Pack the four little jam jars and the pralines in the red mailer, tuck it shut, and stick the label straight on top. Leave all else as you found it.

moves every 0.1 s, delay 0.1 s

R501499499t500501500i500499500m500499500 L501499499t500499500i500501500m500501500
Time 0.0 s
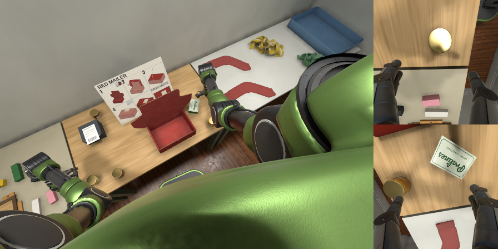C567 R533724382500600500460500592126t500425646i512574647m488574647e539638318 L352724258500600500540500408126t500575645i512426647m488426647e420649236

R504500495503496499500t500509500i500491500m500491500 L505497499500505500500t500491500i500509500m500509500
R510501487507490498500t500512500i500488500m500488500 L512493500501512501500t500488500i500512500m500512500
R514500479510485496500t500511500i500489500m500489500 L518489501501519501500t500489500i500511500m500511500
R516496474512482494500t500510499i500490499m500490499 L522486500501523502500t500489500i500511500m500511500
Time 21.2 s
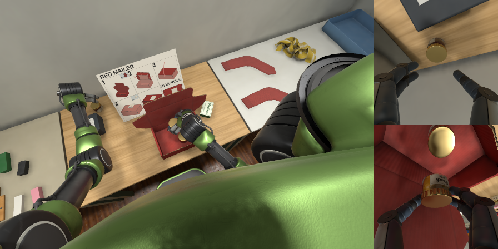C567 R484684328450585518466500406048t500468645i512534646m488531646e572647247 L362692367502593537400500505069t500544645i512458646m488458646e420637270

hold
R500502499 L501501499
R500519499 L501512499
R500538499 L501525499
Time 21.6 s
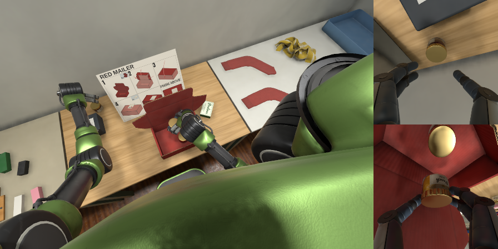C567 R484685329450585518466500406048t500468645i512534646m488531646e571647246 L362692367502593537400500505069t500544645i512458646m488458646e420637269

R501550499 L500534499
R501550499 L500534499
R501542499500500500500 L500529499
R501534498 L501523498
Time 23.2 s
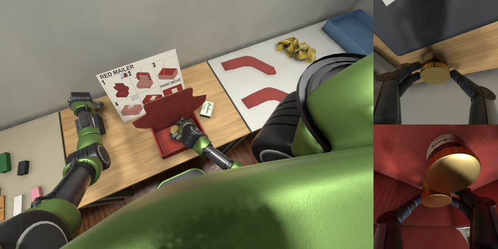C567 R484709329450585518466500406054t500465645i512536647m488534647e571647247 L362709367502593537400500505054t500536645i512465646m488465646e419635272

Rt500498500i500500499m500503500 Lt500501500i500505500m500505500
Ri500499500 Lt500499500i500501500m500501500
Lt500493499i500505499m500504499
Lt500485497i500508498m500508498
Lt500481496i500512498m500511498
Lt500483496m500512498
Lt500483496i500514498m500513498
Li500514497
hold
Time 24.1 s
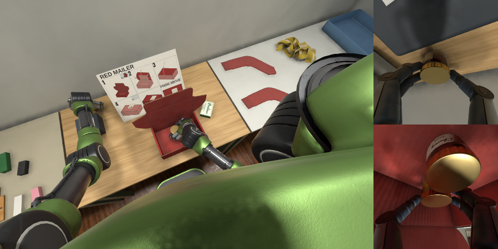C567 R484709329450585518466500406057t500463645i512537647m488537647e571647247 L362709367502593537400500505048t500533645i512467647m488468646e419635272

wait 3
R501500499
L501498499
hold
hold
R501499499
hold
hold
R501482499 L501487499
R501464499 L502474499
R504444499 L505456497
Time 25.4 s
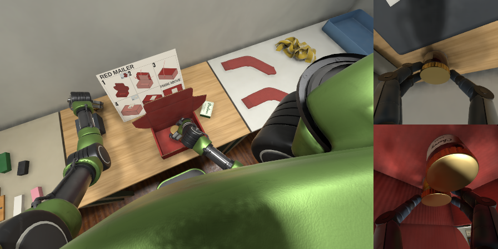C567 R484706328450585518466500406057t500463645i512537647m488537647e571647247 L362707367502593537400500505048t500533645i512467647m488468646e419635271

R509438499499501499500t500496500i500504500m500504500 L510445493500502501500
R526450500497506496500t500487500i500513500m500513500 L523445485500504501500
R544468502494512492500t500479500i500520500m500520500 L535451478501506501500
R559484508492516489500t500475500i500525500m500525500 L546465468501507500500
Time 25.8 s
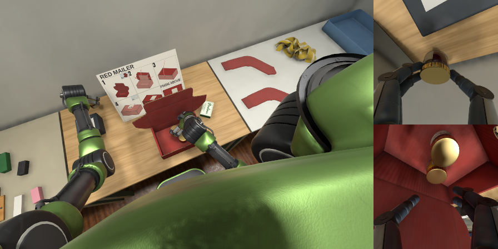C567 R488689329453586518463499407071t500455645i512544647m488544647e572647245 L366691365502593537400499507048t500533645i512467647m488468646e422639267

R565490515491518488500 L551475461501507500500
R567491522491516488500 L552484455500507500500
R566490527492514489500 L551489452500507500500
R564491533493508491500 L550492450500506500500
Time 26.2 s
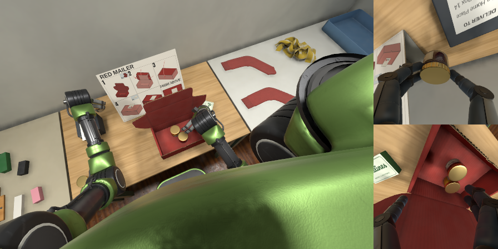C567 R509685334467593517447496416113t500434645i512565647m488565647e567646239 L382683353504592538401498515048t500533645i512467647m488468646e431647254

R560495539495502494500 L549494449500506499500
R551505546498494497500 L549495448500505499500
R539516552502487499500 L548496447500504499500
R525524553504481502500 L548497447500504500500
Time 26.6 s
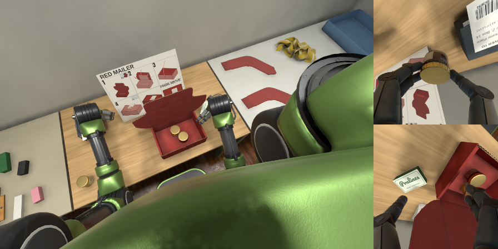C567 R527685346472595512446494416114t500434645i512565647m488565647e553649242 L397681337507592538402499521048t500533645i512467647m488468646e440652237

R514529549506478503500 L547497447
R507531541507479504500 L549497448
R503530532507483504500 L551497450
R502522521505489503500 L554497455
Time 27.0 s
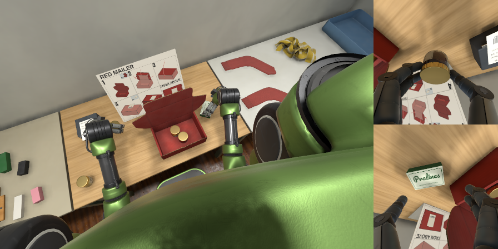C567 R531695363466593509469498405114t500434645i512565647m488565647e546652255 L415680318507592538403498524048t500533645i512467647m488468646e448652212

L557498460
L561499468
L565500476499500499500
L567500487499499499500
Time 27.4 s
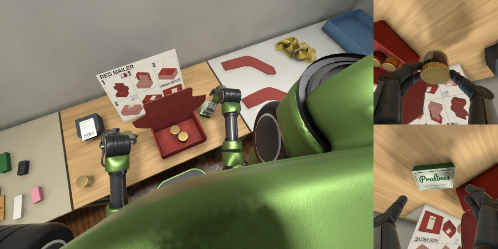C567 R531698366464593510473500404114t500434645i512565647m488565647e546652257 L431680308507592538403498523048t500533645i512467647m488468646e446650201

L569500498
L568501510500498499500
L567501520500498499500
L565502528499497499500
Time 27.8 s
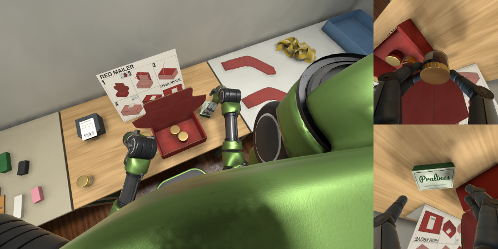C567 R531698366464593510473500404114t500434645i512565647m488565647e546652257 L453680308507592538402498522048t500533645i512467647m488468646e438650203

L563502534
L561502538499498499500
L558501540500498499500
L557501540500497499500
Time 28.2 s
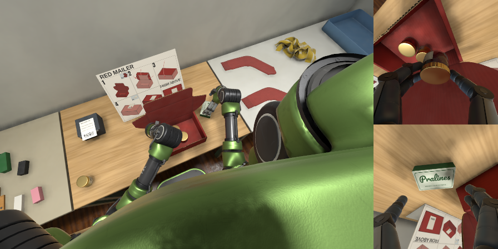C567 R531698366464593510473500404114t500434645i512565647m488565647e546652257 L473681319506593537402499519048t500533645i512467647m488468646e443653221

L557502540
L556505539500498499500
L553507537
L537506526500499499500
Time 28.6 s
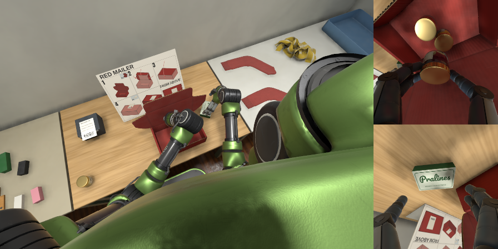C567 R531698366464593510473500404114t500434645i512565647m488565647e546652257 L491682332505593537401499516048t500533645i512467647m488468646e455651238

L521503513
hold
L501499499500500500500
hold
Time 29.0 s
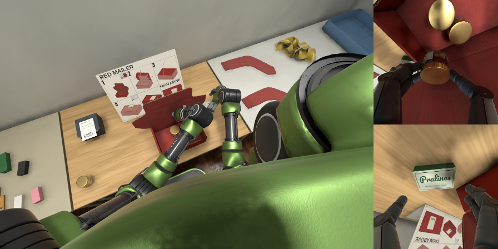C567 R531698365464593510473500404114t500434645i512565647m488565647e545652257 L498684337506593537401500515048t500533645i512467647m488468646e461649246

R499499499
hold
hold
L499499498
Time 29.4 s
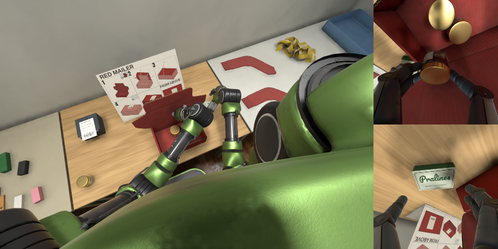C567 R531698366464593510473500404114t500434645i512565647m488565647e546652257 L498684338505593537401499515048t500533645i512467647m488468646e462649246

R498499498 L498499498
hold
hold
hold
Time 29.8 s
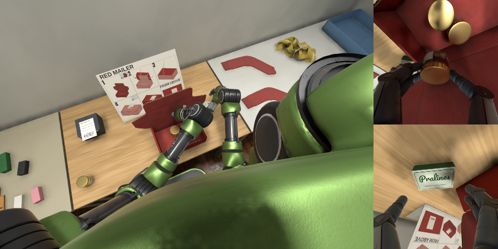C567 R531698366464593510473500404114t500434645i512565647m488565647e546652257 L498684338505593537401499515048t500533645i512467647m488468646e462649246

hold
R500512499 L499519499
R500525499 L499538499500500499500
R500534499 L499551499
R500534499 L499550499
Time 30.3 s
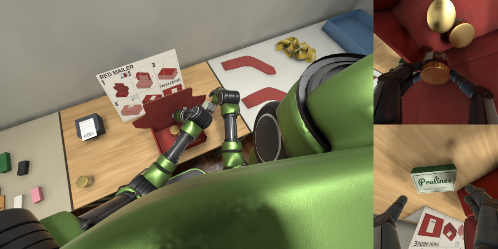C567 R531703366464593510473500404114t500434645i512565647m488565647e546652257 L498691338506593537401500515048t500533645i512467647m488468646e461649246

R500528499 L499542498
R500522498 L499533498
R499516498 L499524498
R499511498 L499516498
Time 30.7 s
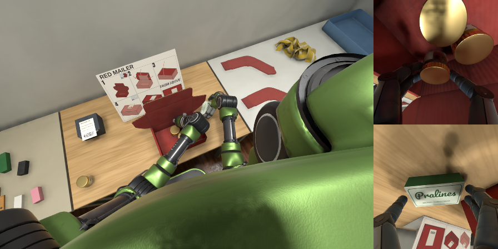C567 R531712366464593510473500404114t500434645i512565647m488565647e546652257 L498705338506593537401500515048t500533645i512467647m488468646e461649245

R499506499 L500509499
hold
L500500499
Rt500505500i500496500m500496500 Lt500488498i500510498m500510498
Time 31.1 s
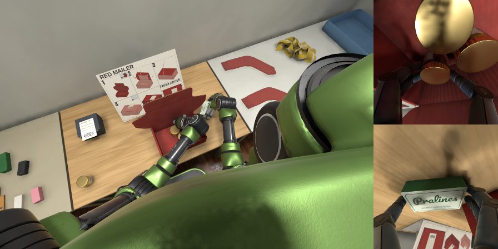C567 R531715366464593510473500404114t500434645i512565647m488565647e546652257 L498708338506593537401500515048t500533645i512467647m488468646e461649245

Lt500496499i500504499m500503499
Rt500505500i500496500m500496500 L499500499t500501500i500499500m500499500
Rt500505500i500496500m500496500 Lt500502500i500498500m500498500
Rt500505500i500496500m500496500 Lt500503500i500497500m500497500
Rt500505500i500496500m500495500 Li500497500m500497500
Rt500501500i500496500m500495500
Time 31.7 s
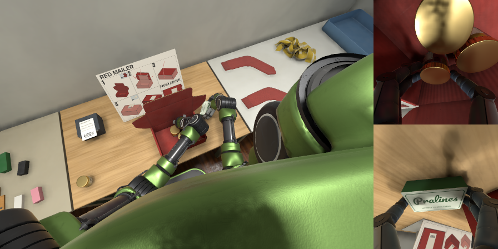C567 R531715366464593510473500404100t500442645i512559647m488559647e546652257 L498708338506593537401500515054t500536645i512465646m488465646e461649245

Rt500499500i500496500m500495500
Rt500504500i500498500m500498500 Lt500501500
Rt500513501i500494501m500494501
Rt500520500i500490501m500490501
Rt500520500i500487501m500487501
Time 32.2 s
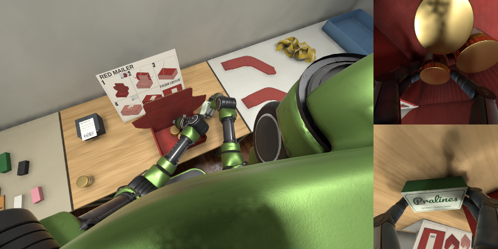C567 R531715366464593510473500404097t500443645i512557647m488557647e546652257 L498708338506593537401500515057t500537645i512463646m488464646e461649245

Rt500519500i500484501m500484501
Rm500483501
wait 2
R500483499 L500486499
R501467498500499500500 L499471498
R504450494498499499500 L496453496
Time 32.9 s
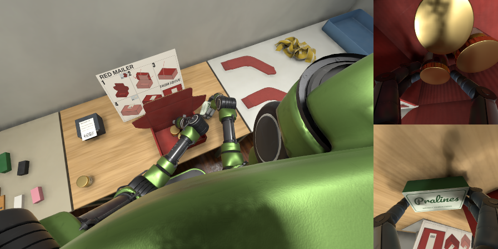C567 R531714366464593510473500404095t500445645i512557647m488557647e546652257 L498708338506593537401500515057t500538645i512463646m488464646e461649245

R510442487495498497500 L489444491t500504500i500496500m500495500
R519445476490497495500 L474449482501499496500t500506500i500494500m500494500
R524453464486495494500 L458461473502497493500
R515463453485493494500 L445478465502496490500
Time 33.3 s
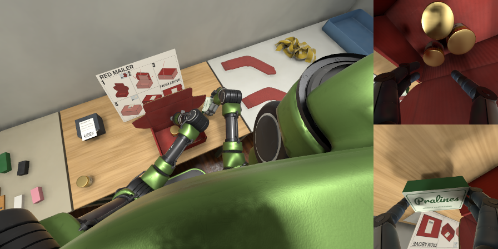C567 R534698362466594505475496403095t500445645i512557647m488557647e545652256 L495692336507593537401501515063t500540645i512461647m488460646e458650243

R498471446485492495500 L439489461502495489500
R478478444488490497500 L438497459501494489500
R463482446490488499500 L438502459499493490500
R453486450494486501500 L439505460497492492500
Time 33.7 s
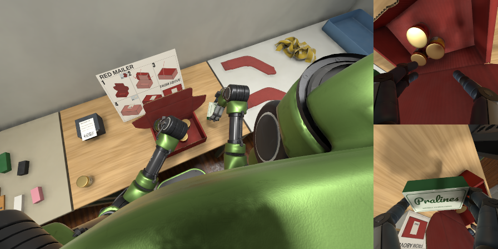C567 R536687347472595488482483403095t500445645i512557647m488557647e545652252 L477687325516590540401513511069t500543645i512458646m488458646e446653226

R448488453496485503500 L439506460496491493500
R445491456500484505500 L439507461494490495500
R444492458502482506500 L439507461493489496500
R442493459505481507500 L440507461491488498500
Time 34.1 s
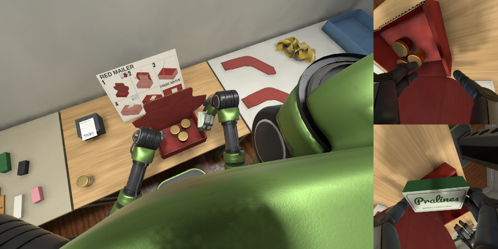C567 R520683332473594480498478402095t500445645i512557647m488557647e551650244 L458688312521590538402522501069t500543645i512458646m488458646e441652210

R440494461507480508500 L439507462490488499500
R438497464508480508500 L439507463489487501500
R437501468509481509500 L438505464488486502500
R435508476509482508500 L438503464488485503500
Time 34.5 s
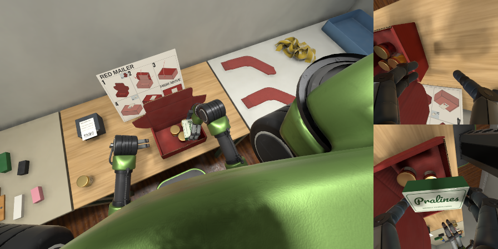C567 R501681320471594480520485403095t500445645i512557647m488557647e561648241 L438691300519593531404524486069t500543645i512458646m488458646e445650201

R435514483508484507500 L438501465488485503500
R440520492507487506500 L438500465488485504500
R450523496505490505500 L438499465487485505500
R467518498 L437499464487485505500
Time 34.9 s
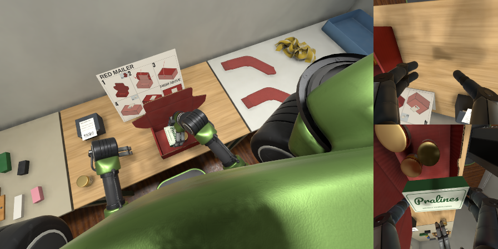C567 R481685313468593483538496408095t500445645i512557647m488557647e567649248 L418692288513597521407519468069t500543645i512458646m488458646e452650201

R482510499502497502500 L438498464488486505500
L438498463489487505500
L438497463490488505500
L438498463491489504500
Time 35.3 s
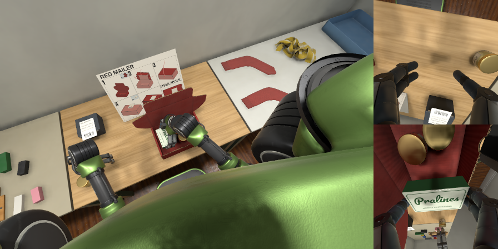C567 R473689313467593484543500410095t500445645i512557647m488557647e566650252 L398691276506599510413510452069t500543645i512458646m488458646e455651208

L438499464493490504500
L444503467494493503500
L453506472496496503500
L469506482497498502500
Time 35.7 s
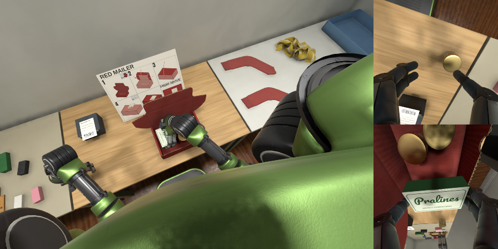C567 R473689313466593484543500410095t500445645i512557647m488557647e566650252 L378691265502600503419503442069t500543645i512458646m488458646e453652216

L484503490
hold
hold
hold
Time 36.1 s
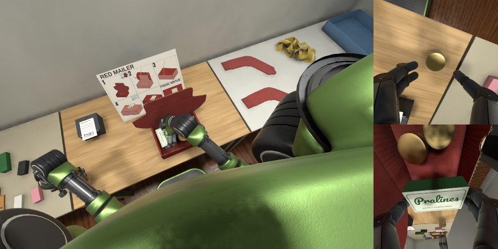C567 R473689313466593484543500410095t500445645i512557647m488557647e566650252 L370693260501600500420501440069t500543645i512458646m488458646e451653219

L500500500
hold
R502499499
R502500500
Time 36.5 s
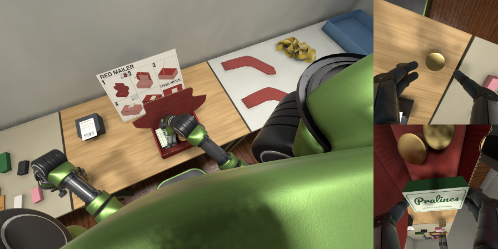C567 R473689313466593484543500410095t500445645i512557647m488557647e566650252 L370693260501600500420500440069t500543645i512458646m488458646e451653219

hold
hold
hold
R501519499 L501512500
R500538499 L502524500500500501500
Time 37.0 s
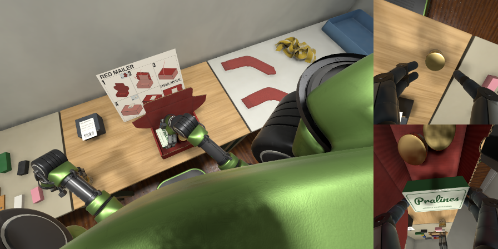C567 R473690313466593484543500410095t500445645i512557647m488557647e566650252 L370693260501600500420500440069t500543645i512458646m488458646e451653219

R501552499 L502533500
R501551499 L502533499
R501543499 L501528499
R501534499 L501522499
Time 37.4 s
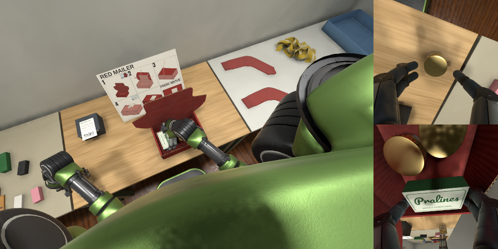C567 R473703313466593484543500410095t500445645i512557647m488557647e566650252 L370701260500600500420500440069t500543645i512458646m488458646e452653218

R500524500 L500516499
R501516500 L500511499
R501509500
R501504499
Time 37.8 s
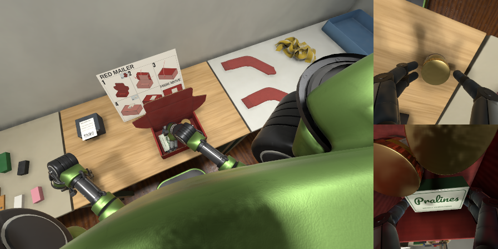C567 R473713313466593484543500410095t500445645i512557647m488557647e566650252 L370708260500600500420500440069t500543645i512458646m488458646e453653218

hold
Rt500514501i500488501m500488501 Lt500495500i500504500m500504500
Rt500505500i500496500m500496500 Li500505500m500505500
Rt500499500i500501500m500501500 Lt500495500i500505500m500505500
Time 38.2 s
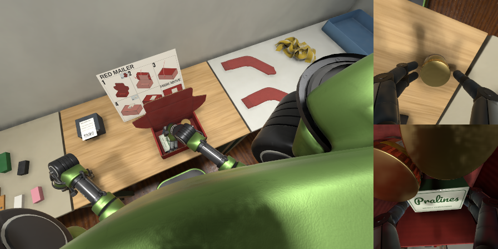C567 R473714313466593484543500410095t500445645i512557647m488557647e566650252 L370709260500600500420500440068t500543645i512458646m488458646e453653218

Rt500498500i500502500m500502500 Lt500495500i500505500m500505500
Rt500497500i500503500m500503500 Lt500495500i500505500m500505500
Rt500497500i500504500m500504500 Lt500495500i500505500m500505500
Ri500502500m500502500 Lt500495500i500505500m500505500
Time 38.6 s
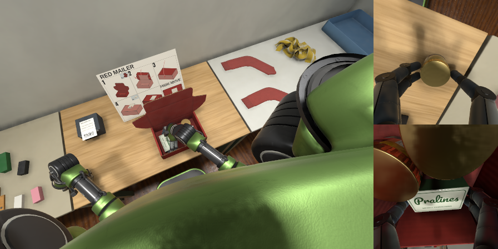C567 R473714313466593484543500410100t500443645i512559647m488559646e566650252 L370709260500600500420500440055t500536645i512464646m488464646e453653218

Rt500496500i500499500m500499500 L501500500t500500501i500505500m500505500
Rt500498500m500499500 Lt500498500i500502500m500502500
Ri500499500m500499500 Lt500491498i500506499m500506499
Lt500483496i500510498m500510498
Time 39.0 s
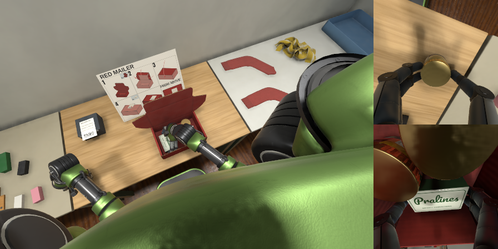C567 R473714313466593484543500410104t500439645i512560647m488560646e566650252 L370709260500600500420500440050t500535645i512467647m488468647e453653218

Lt500482496i500512498m500512498
Lt500482496i500513497m500513497
Lt500483496
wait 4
L501499500
hold
hold
R500488500 L501485499
R500473500 L503471500
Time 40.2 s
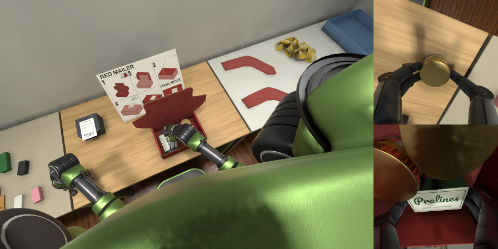C567 R473714313466593484543500410104t500439645i512560647m488560646e566650252 L371709260500600500420500440048t500533645i512468646m488468646e453653218

R500454499499501500500 L512455505501503500500
R499441496498502501500t500505500i500496500m500495500 L524449511501507500500
R496439491495507501500t500513500i500488500m500487500 L539454517500514500500
R493444486492513502500t500513500i500488500 L550464522500519500500
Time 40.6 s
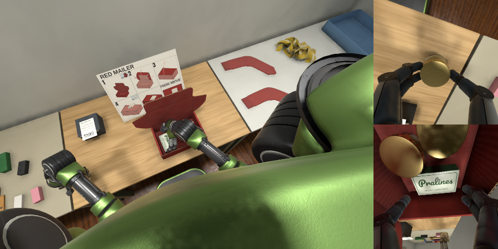C567 R472700313466592484542499409100t500441645i512558647m488558646e566649252 L375696262500600501417500443048t500533645i512468646m488468646e454652217

R490454482489518502500t500513500i500488500m500488500 L556475526500523499500
R489463480487520503500t500513500i500488500m500488500 L559481528501525499500
R495469484487521503500t500513500i500488500m500488500 L560485528501526499500
R505473492487522504500t500512500i500488500m500488500 L560487528501526499500
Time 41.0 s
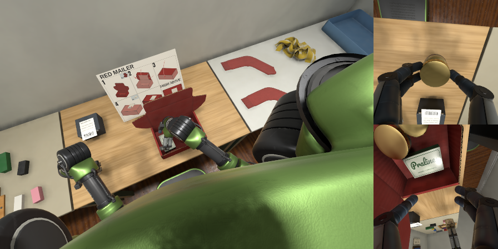C567 R469685307460589480524489403068t500458645i512543647m488543646e566650254 L392687271499600500406500465048t500533645i512468646m488468646e456651209

R517476504487522504500t500512500i500488500m500488500 L561489528501526499500
R527481513487522504500t500510500i500488500m500488500 L561490528501526499500
R532485520488522504500t500505500i500494500m500495500 L560491528501527499500
R535488523488523503500t500504500i500495500m500495500 L559492527501527499500
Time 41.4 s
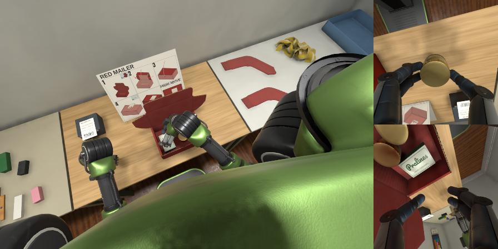C567 R474677309451584479500476403041t500471645i512530647m488529647e567649253 L411683280499600501400499494048t500533645i512468646m488468646e452650201

R536489525489523503500i500499500m500499500 L559493526500526499500
R536489526489523504500t500507498i500495499m500495499 L558493526500526499500
R536490526490523504500t500502500i500498500m500498500 L558493526500526499500
R536491526490523504500t500507498i500493499m500494499 L557494525500526500500
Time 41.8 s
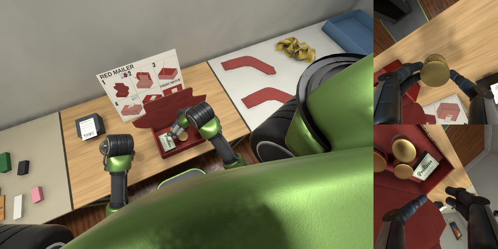C567 R485674317442579482477463410033t500476645i512526646m488526646e564649246 L430681289500600501403499523048t500533645i512468646m488468646e445650201

R536492526491523503500t500497501i500500501m500500501 L557495525501526500500
R536492527491523504500 L557495524501526500500
R537492527492523504500 L557496523500526499500
R537492528492524504500i500501500m500501500 L557497523500526499500
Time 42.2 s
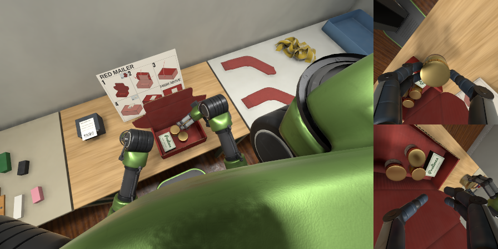C567 R497671326434575490458452423033t500475645i512525647m488524647e557649243 L448679297499600501413499549048t500533645i512468646m488468646e441652208

R537492528492524504500 L556497522500527499500
R538492528492524504500 L556498522500527499500
R538492528492524505500 L555498521500526499500
R538492528493524505500 L554499521500526500500
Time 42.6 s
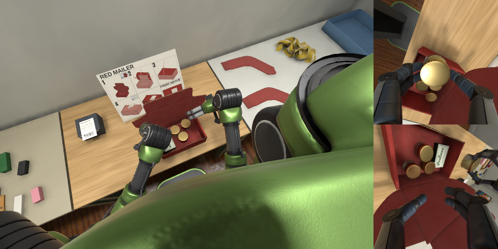C567 R508668335429571501442443441034t500474645i512525647m488525647e550650244 L465679304500600501431499573048t500533645i512468646m488468646e441653217

R538492529493524505500 L554499521500526500500
R539492529494524505500 L553500522500526500500
R539492529494524505500 L552501523500526499500
R540492530494524505500 L551501524500526499500
